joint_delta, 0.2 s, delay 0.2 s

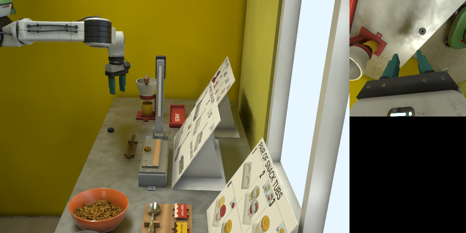R joints 48 94 -107 116 85 -73 -33, 821 -3 175, 1 -1 -100, -98 -19 -1, 47. Torso joints 463. Base. Camera -92 -1597 790, 57 73 -38, 79 -61 2

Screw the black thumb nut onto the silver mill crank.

R562444392555376555368500 T505
